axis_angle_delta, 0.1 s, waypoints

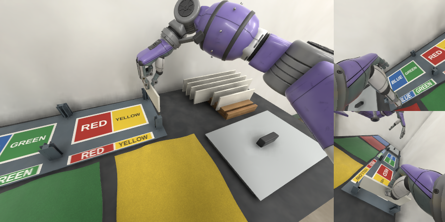R 584 -104 118, -1 12 -99, 2 99 12, 0, tips 15 39 124, 16 54 126, 7 45 63, -10 43 56. L 470 360 228, 0 0 -100, -100 0 0, 96, tips 15 12 123, 21 -106 124, 4 -106 125, -12 -107 122. Base. Head -20 41. Camera 212 -29 334, 71 -26 -66, -34 -94 0

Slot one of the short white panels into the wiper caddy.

right position: -0.1 0.0 -0.2; rotation: -0.14 0.23 -0.96 1.2; thumb: 0.7 2.8 -1.3; index: 0.6 -2.8 -1.5; middle: 0.0 0.0 0.0; ring: 0.0 0.0 0.0
left position: 0.0 0.0 0.0
base: 0.1 0.0 0.0
